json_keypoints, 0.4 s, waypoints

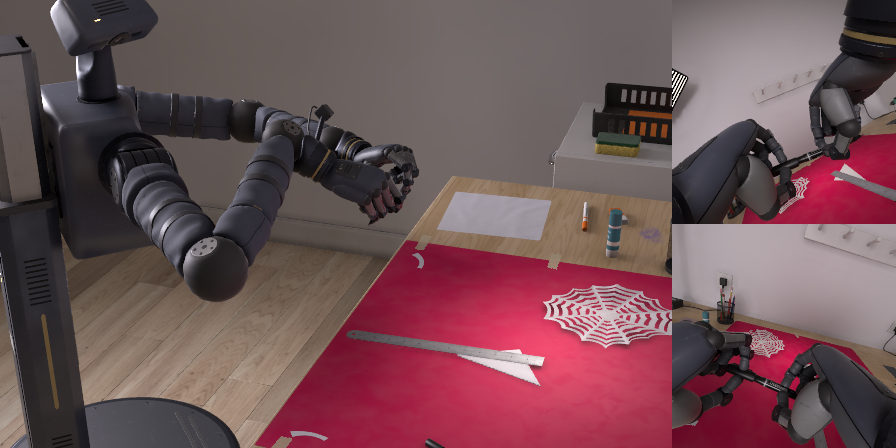R 443 -405 168, 48 3 -87, 52 -81 27, 0, tips 18 35 106, 19 54 108, 6 44 64, -10 42 57, -22 41 52. L 494 -371 179, 14 -79 -60, -30 54 -78, 0, tips 18 -35 107, 18 -56 110, 6 -44 64, -10 -40 58, -22 -41 52. Camera -291 -1861 885, 36 84 -41, 91 -41 -2
{"right": {"points": [385.1, -407.8, 273.0, 438.1, -396.7, 165.5, 448.5, -412.9, 170.8], "thumb": [18.3, 35.2, 106.0], "index": [18.8, 54.0, 107.8], "middle": [6.4, 44.4, 63.7], "ring": [-9.8, 42.3, 56.9], "little": [-21.9, 41.4, 51.8]}, "left": {"points": [477.3, -276.1, 251.3, 490.6, -365.3, 171.5, 496.7, -376.3, 187.3], "thumb": [18.1, -34.7, 107.1], "index": [18.3, -56.0, 109.6], "middle": [6.3, -43.8, 64.3], "ring": [-9.7, -40.5, 57.8], "little": [-21.6, -40.5, 52.1]}}

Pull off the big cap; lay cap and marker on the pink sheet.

{"right": {"points": [384.5, -407.9, 273.4, 437.7, -396.4, 166.0, 448.2, -412.6, 171.3], "thumb": [19.2, 49.5, 97.8], "index": [21.8, 40.1, 97.8], "middle": [6.4, 45.6, 61.5], "ring": [-10.8, 43.4, 54.8], "little": [-22.0, 42.6, 49.6]}, "left": {"points": [496.5, -261.3, 253.3, 509.7, -350.5, 173.6, 515.8, -361.5, 189.4], "thumb": [22.1, -63.5, 84.0], "index": [26.6, -27.3, 83.1], "middle": [6.3, -44.8, 63.2], "ring": [-9.7, -41.6, 56.3], "little": [-21.7, -41.8, 50.9]}}
